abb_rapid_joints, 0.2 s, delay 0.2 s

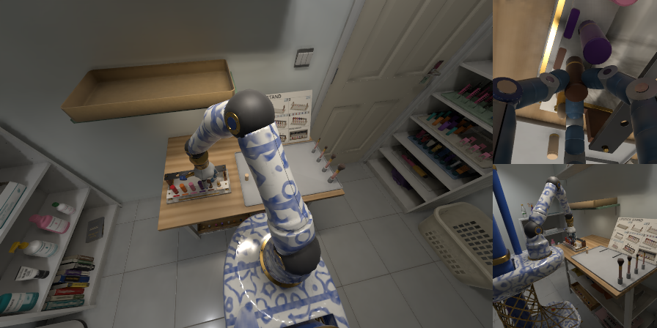R joints -18 35 18 109 -19 37 58, 440 235 87, 3 0 -100, 98 -18 3, 15, tips 0 -14 145, 14 8 146, -14 8 145. Torso joints 506. Base. Head -11 54. Camera 12 137 771, 58 -12 -80, -20 -98 0
MoveAbsJ [-17.7,35.2,18.3,109.4,-19.3,36.9,58.2], vmax, fine, tool0;
g_MoveTo 14.5;
Set_thumb [0.0,-14.1,145.5];
Set_index [13.6,7.8,145.6];
Set_middle [-13.9,7.9,145.5];
Set_torso [505.9];
Set_base [0.0,0.0,0.0];
Set_head [-11.4,53.5];

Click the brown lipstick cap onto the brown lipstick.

MoveAbsJ [-17.7,35.3,18.3,109.3,-19.3,36.9,58.3], vmax, fine, tool0;
g_MoveTo 21.8;
Set_thumb [0.0,-17.9,145.9];
Set_index [17.2,10.0,146.2];
Set_middle [-17.8,9.7,146.2];
Set_base [0.0,0.1,0.0];
Set_head [-11.3,53.5];
